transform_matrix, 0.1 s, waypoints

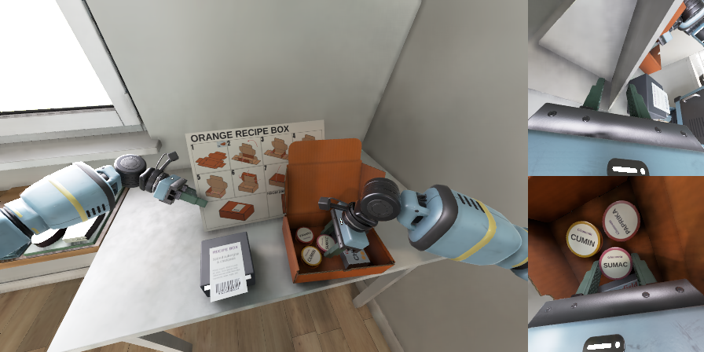R 464 -182 21, 3 30 -95, 100 -8 0, 53. L 565 183 90, -9 -88 -47, -84 -18 51, 40. Base. Head 0 41. Camera 211 0 499, 75 0 -66, 0 -100 0
right matrix: 0.078 0.997 0.028 0.464 0.951 -0.083 0.299 -0.182 0.300 0.003 -0.954 0.021; gripper: 0.053
left matrix: 0.530 -0.843 -0.094 0.565 -0.446 -0.182 -0.876 0.183 0.722 0.506 -0.472 0.090; gripper: 0.040
base: 0.000 0.000 0.000
head: -0.001 0.720

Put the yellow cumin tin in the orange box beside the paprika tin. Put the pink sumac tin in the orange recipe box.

right matrix: 0.079 0.996 0.030 0.464 0.951 -0.084 0.298 -0.182 0.299 0.005 -0.954 0.020; gripper: 0.063
left matrix: 0.535 -0.840 -0.086 0.565 -0.447 -0.195 -0.873 0.183 0.717 0.506 -0.480 0.091; gripper: 0.000
head: -0.003 0.720
